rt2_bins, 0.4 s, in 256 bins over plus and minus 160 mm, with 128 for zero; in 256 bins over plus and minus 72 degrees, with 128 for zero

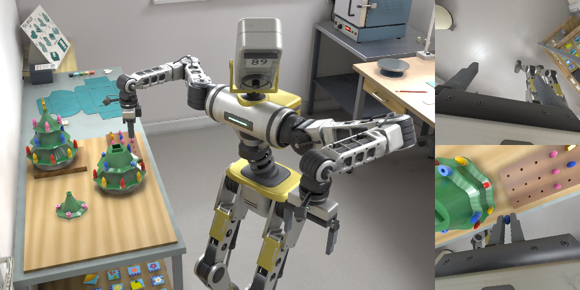R 158 -497 958, 0 -1 -100, -66 -75 0, 12. L 359 435 1106, 0 0 -100, 0 -100 0, 110. Base. Camera 1221 917 1942, -64 -58 -51, -67 74 0

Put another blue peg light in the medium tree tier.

0 171 181 159 128 128 107 255 128 128 128 128 128 128 0 128 128 128
